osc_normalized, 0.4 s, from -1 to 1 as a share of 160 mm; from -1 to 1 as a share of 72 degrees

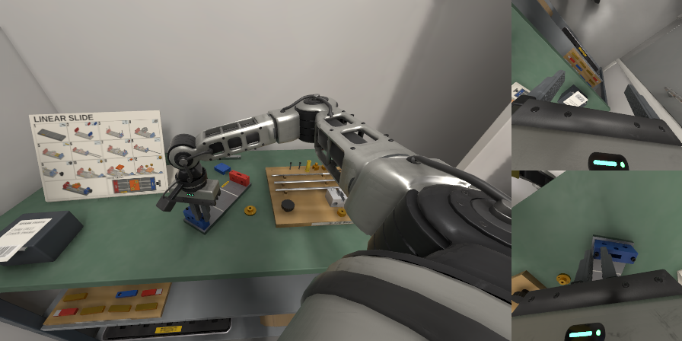R 436 -164 62, 0 0 -100, 78 63 0, 15. L 420 262 301, 0 0 -100, 0 100 0, 110. Base. Head -43 36. Camera 103 -60 450, 59 -55 -59, -68 -73 0

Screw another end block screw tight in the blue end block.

[0.000, 0.000, 0.000, 0.000, 0.000, 0.564, 1.00, 0.000, 0.000, 0.000, 0.000, 0.000, 0.000, -1.00, 0.000, 0.000, 0.000, 0.000, 0.000]
